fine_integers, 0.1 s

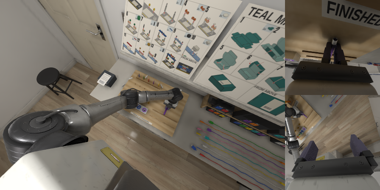R 300 -330 596, 0 0 -100, -39 -92 0, 94. L 483 -18 38, -32 -5 -95, 16 -99 0, 13. Base. Head 37 69. Camera 205 34 814, 29 22 -93, 60 -80 0
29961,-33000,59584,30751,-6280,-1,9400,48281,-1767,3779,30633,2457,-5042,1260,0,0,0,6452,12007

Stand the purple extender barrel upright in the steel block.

29960,-33000,59586,30751,-6281,-1,9400,48279,-1763,4079,30645,2470,-5037,0,1,10,1,6443,12005
